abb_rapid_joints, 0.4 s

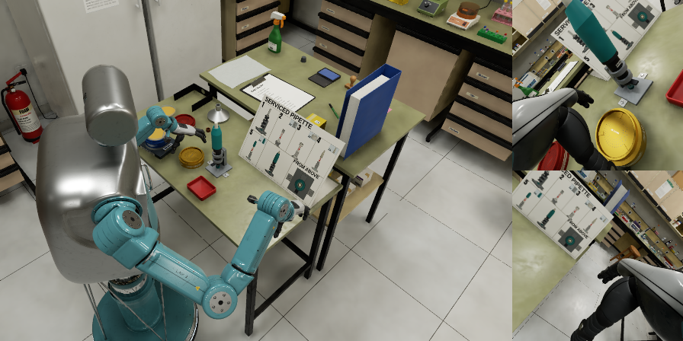R joints 50 32 -28 106 44 -89 14, 550 -199 206, 0 0 -100, 92 39 0, 96, tips 15 -12 123, 21 106 124, 4 106 125. L joints -14 13 29 137 24 -83 1, 339 390 79, 2 1 -100, -98 -21 -3, 96, tips 15 25 115, 21 -119 116, 4 -119 117. Torso joints 311. Base. Camera 169 -858 1226, 25 65 -72, 95 -32 4
T_ROB_R: MoveAbsJ [50.1,31.9,-28.1,105.7,43.5,-89.2,13.9], vmax, fine, tool0;
T_ROB_R: g_MoveTo 96.0;
T_ROB_R: Set_thumb [15.0,-12.0,123.1];
T_ROB_R: Set_index [21.2,105.6,124.3];
T_ROB_R: Set_middle [4.1,106.3,125.3];
T_ROB_L: MoveAbsJ [-13.8,12.9,29.1,136.5,23.7,-82.7,0.6], vmax, fine, tool0;
T_ROB_L: g_MoveTo 96.0;
T_ROB_L: Set_thumb [15.5,25.5,115.4];
T_ROB_L: Set_index [20.7,-118.7,116.2];
T_ROB_L: Set_middle [4.1,-119.2,117.2];
Set_torso [311.4];
Set_base [0.0,0.0,0.0];

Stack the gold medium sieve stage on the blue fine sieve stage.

T_ROB_R: MoveAbsJ [50.0,31.9,-28.1,105.7,43.5,-89.1,13.9], vmax, fine, tool0;
T_ROB_L: MoveAbsJ [-16.7,13.6,25.7,134.0,21.8,-76.4,3.2], vmax, fine, tool0;
T_ROB_L: Set_thumb [15.0,25.5,115.2];
T_ROB_L: Set_index [20.6,-119.3,116.0];
T_ROB_L: Set_middle [4.1,-119.2,117.1];
